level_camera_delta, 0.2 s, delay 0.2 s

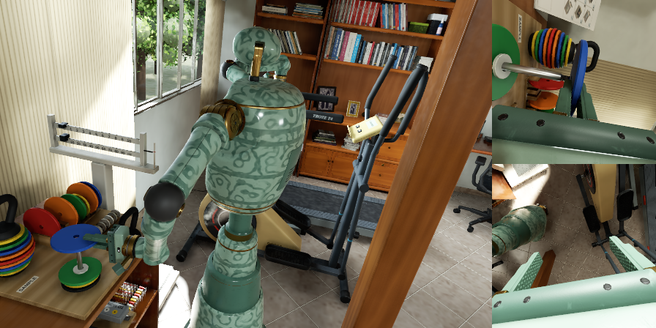R 213 388 1714, 0 100 0, 37 0 93, 110. L -404 666 788, -100 2 9, -1 -100 2, 10. Base. Camera 853, 5 41 91, 99 -12 0

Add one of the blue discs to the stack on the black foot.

R501500501 L500537501500500502490 B500500500
